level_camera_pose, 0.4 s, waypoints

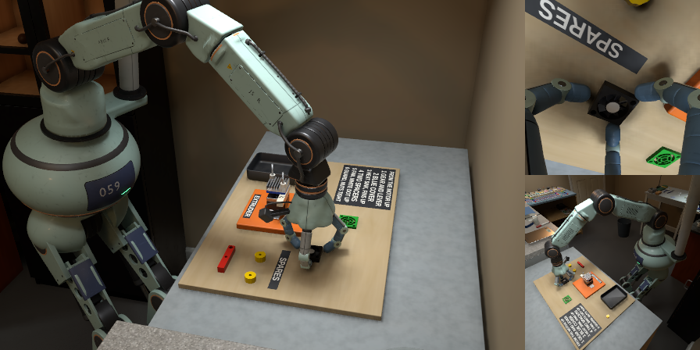R 75 702 910, 1 100 3, 26 -4 97, 53, tips 0 -34 135, 30 17 135, -30 18 135. Base. Camera 717, -1 49 87, 100 3 0
R519675478501600503526496597053t500500500i500500500m500500500 B500500500

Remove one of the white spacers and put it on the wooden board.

R517660482500600503521497598053t500499500i501500500m500499500
